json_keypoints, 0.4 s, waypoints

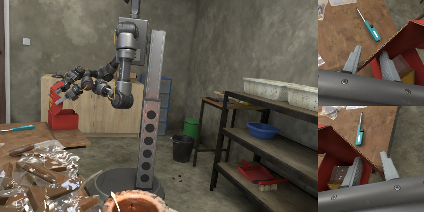R 571 -29 193, 47 63 -62, 80 -60 0, 38. L 454 185 194, 79 6 -61, 8 -100 0, 38. Base. Camera -56 1688 522, -7 -98 -19, -99 5 10
{"right": {"points": [514.5, -104.4, 267.4, 547.9, -11.7, 193.1, 594.1, -46.4, 193.0]}, "left": {"points": [359.9, 177.2, 268.0, 456.7, 155.8, 194.5, 451.9, 213.6, 194.2]}, "base": [0.0, 0.0, 0.000]}

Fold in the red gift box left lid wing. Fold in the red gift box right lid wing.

{"right": {"points": [465.0, -82.6, 267.1, 506.2, 6.4, 193.0, 546.7, -28.5, 192.9]}, "left": {"points": [350.6, 123.3, 267.5, 448.4, 111.8, 193.8, 440.0, 164.9, 193.9]}}
